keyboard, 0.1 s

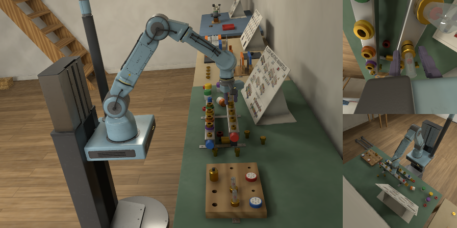R 187 633 1357, -1 100 1, 94 1 35, 36. Base. Camera 1591, -5 44 90, 99 11 0

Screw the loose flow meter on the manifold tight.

> d1 q2 x36
